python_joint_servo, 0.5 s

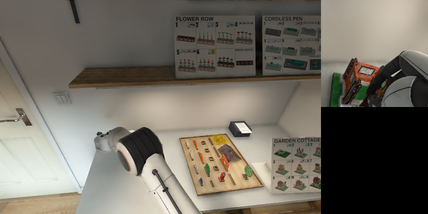R joints -37 51 79 -84 69 110, 739 268 64, 26 -11 -96, 62 -74 26, 0, tips 23 72 171, 32 89 177, 7 45 138, -13 47 96, -28 49 86. Torso joints 536. Base. Camera 31 150 823, 84 -7 -54, -9 -100 0
arm.servo_j([-0.639, 0.896, 1.387, -1.469, 1.210, 1.923])
arm.gripper.move(0.000)
arm.move_thumb(0.023, 0.072, 0.171)
arm.move_index(0.032, 0.089, 0.177)
arm.move_middle(0.007, 0.045, 0.138)
arm.move_ring(-0.013, 0.047, 0.096)
arm.move_little(-0.028, 0.049, 0.086)
torso.move(0.536)
base.move(0.000, 0.000, 0.000)

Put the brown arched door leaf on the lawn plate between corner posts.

arm.servo_j([-0.639, 0.901, 1.386, -1.470, 1.208, 1.927])
arm.move_thumb(0.015, 0.084, 0.165)
arm.move_index(0.031, 0.080, 0.174)
arm.move_middle(0.008, 0.040, 0.131)
arm.move_ring(-0.014, 0.047, 0.095)
arm.move_little(-0.027, 0.049, 0.086)
